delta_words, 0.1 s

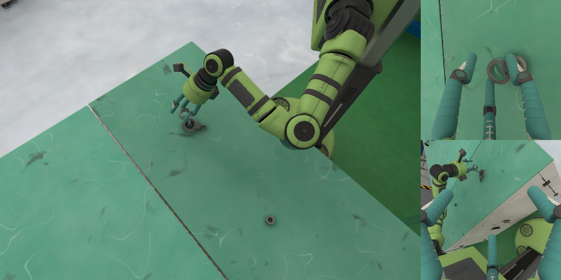R 147 475 911, -58 56 -60, -54 29 79, 102. L -95 734 483, -52 85 -11, 22 26 94, 46. Camera 828, 0 89 46, 100 0 0

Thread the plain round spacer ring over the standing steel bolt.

R right 0 tipaway 0 L right 12 down 8 near 3 ccw 1 close 5
